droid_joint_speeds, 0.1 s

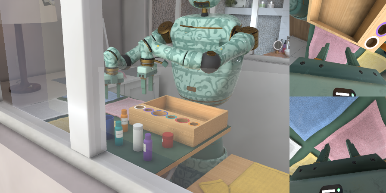R joints 49 37 -38 99 110 -142 28, 486 -265 56, 0 0 -100, -91 42 0, 52. L joints 81 1 -75 82 118 -127 44, 453 -52 124, -2 -1 -100, 98 21 -2, 52. Torso joints 348. Base. Camera 1484 852 517, -71 -64 -30, -67 74 1

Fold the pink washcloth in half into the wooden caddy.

[-0.07, 0.09, -0.06, 0.20, -0.01, 0.01, -0.44, 0.53, -0.24, -0.15, 0.06, -0.20, -0.36, 0.09, -0.49, 0.53, 0.001, 0.000, 0.000, 0.00]
